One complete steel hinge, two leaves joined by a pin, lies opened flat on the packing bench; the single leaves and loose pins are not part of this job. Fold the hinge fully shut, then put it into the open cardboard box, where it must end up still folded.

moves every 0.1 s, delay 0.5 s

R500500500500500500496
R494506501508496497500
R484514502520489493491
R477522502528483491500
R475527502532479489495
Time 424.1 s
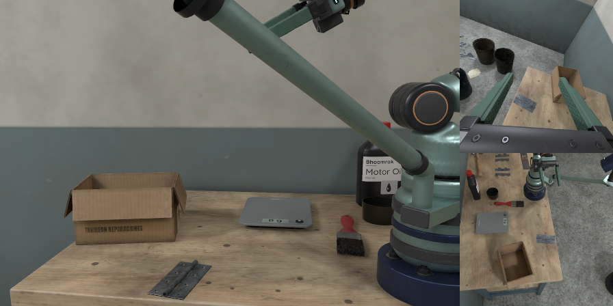C509 R507484411412547503495484599080

R475531503533477489500
R476533503533475489495
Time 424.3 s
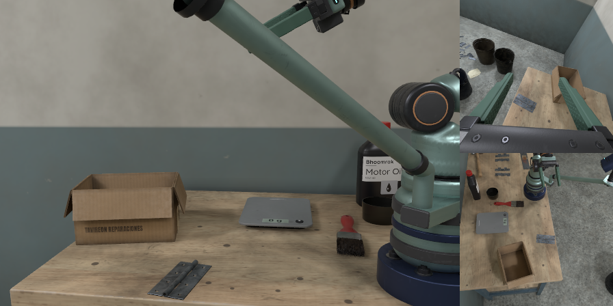C509 R506485411412547503494483598076

R478536503531474489500
R480538503530473489495
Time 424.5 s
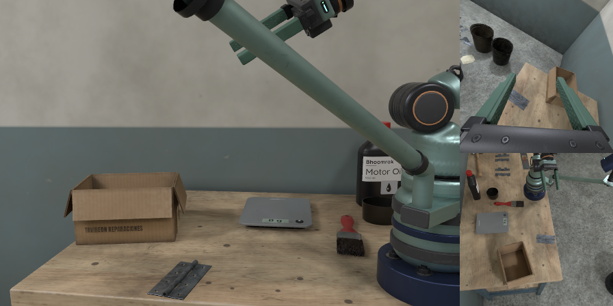C509 R502488411415552503483466592071

R482540503529472489500
R484543503528471488494
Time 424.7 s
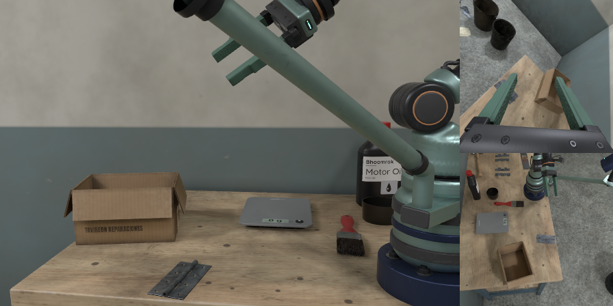C509 R496495412419558503465447577066

R487546503527470488500
R490547503526468489496
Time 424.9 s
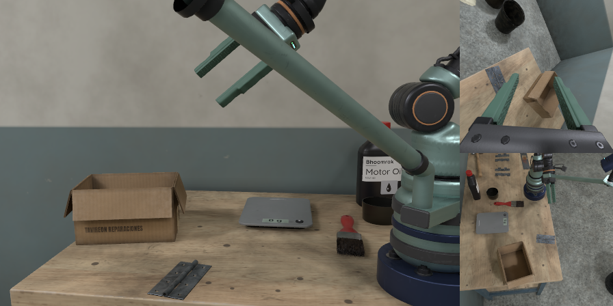C509 R491502412423564503448434554061

R494548503525467489500
R496550503523467489494
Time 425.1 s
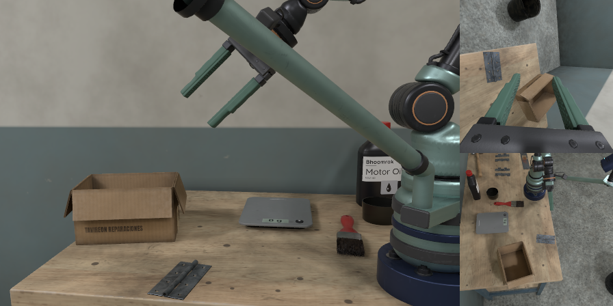C509 R486511413428569503434430527056

R498551502521467489500
R500552502520466489497
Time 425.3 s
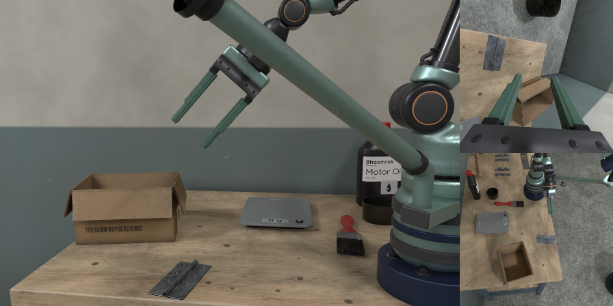C509 R483521413434575503425434497050

R500550502517469490500
R497548502514473492500
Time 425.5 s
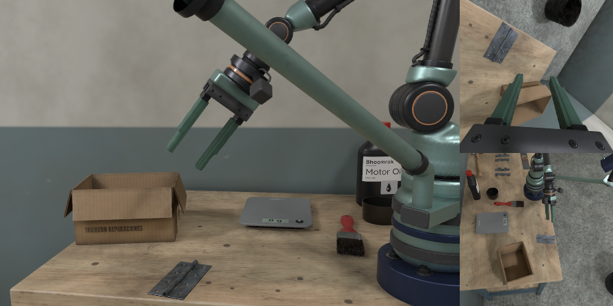C509 R481532414440580503424444466046

R496542502510479494500
R496533502507485496500
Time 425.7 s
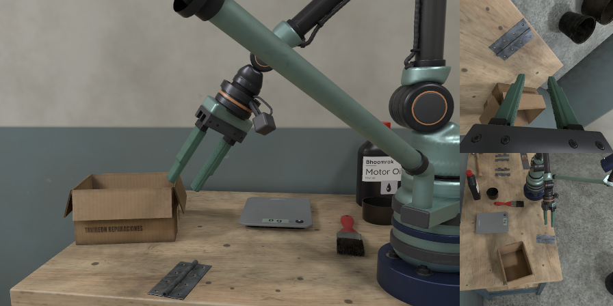C509 R480543415446584503432458440040

R497520501504491497500
R498508500501497499497
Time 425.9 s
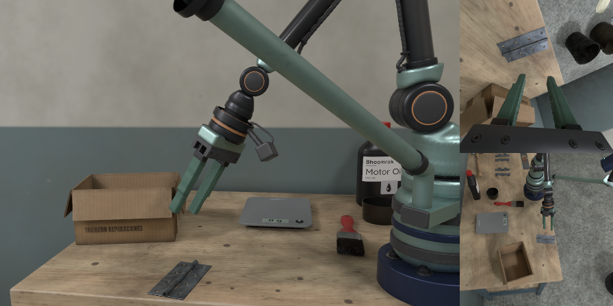C509 R480554415452588503447474419037

R500501500500500500497
R500500500500500500497
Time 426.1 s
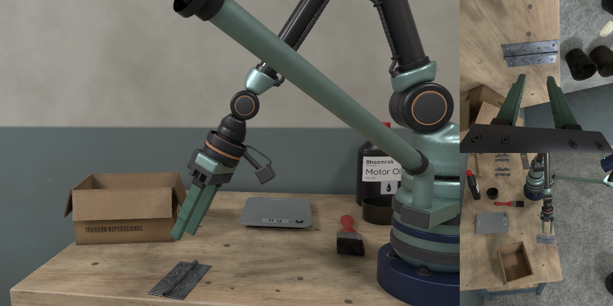C509 R479565415456590503462484409037

hold
hold
